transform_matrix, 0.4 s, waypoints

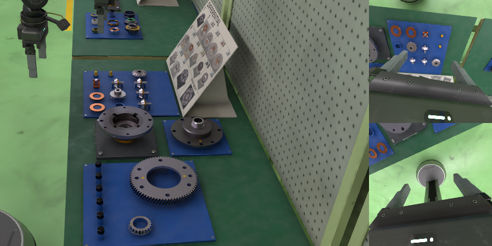R 379 -77 312, 0 0 -100, 0 -100 0, 110. L 511 378 257, 0 0 -100, 0 100 0, 110. Base. Camera 707 -1359 987, 7 83 -55, 100 -2 9
right matrix: 1.000 -0.001 0.000 0.379 -0.001 -1.000 0.000 -0.077 0.000 0.000 -1.000 0.312; gripper: 0.110
left matrix: -1.000 0.000 -0.001 0.511 0.000 1.000 0.000 0.378 0.001 0.000 -1.000 0.257; gripper: 0.110
base: 0.000 0.000 0.000

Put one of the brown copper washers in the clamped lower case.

base: 0.013 0.000 -0.009
